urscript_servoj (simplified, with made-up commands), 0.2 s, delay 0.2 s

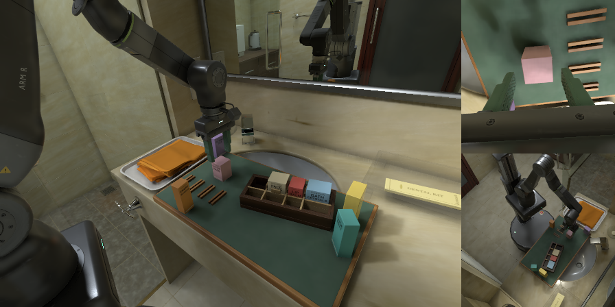R joints -15 39 90 0 51 95, 541 62 114, 0 0 -100, -98 -18 0, 59. Torso joints 457. Camera 252 -449 463, 46 72 -52, 80 -59 -10
servoj([-0.2635, 0.6793, 1.5723, -0.0003, 0.8879, 1.6506])
rq_move(118)
set_torso([0.457])

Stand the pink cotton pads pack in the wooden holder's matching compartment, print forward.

servoj([-0.2635, 0.7411, 1.5902, -0.0008, 0.8094, 1.6510])
rq_move(125)
